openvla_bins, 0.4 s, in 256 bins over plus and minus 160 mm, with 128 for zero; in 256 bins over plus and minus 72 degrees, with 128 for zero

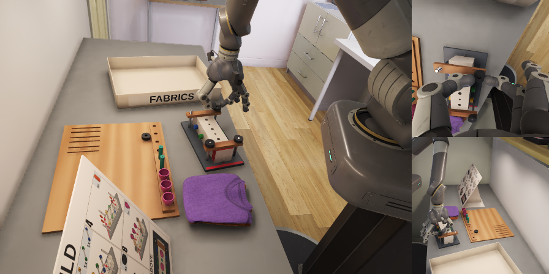R 41 -104 940, -14 77 62, 88 -19 43, 18, tips 0 -23 158, 30 97 176, 0 18 161, -30 95 176. Camera 588, 14 -77 -62

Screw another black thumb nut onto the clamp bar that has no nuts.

128 128 128 116 192 180 6 128 128 128 128 128 128 128 128 128 128 128 128
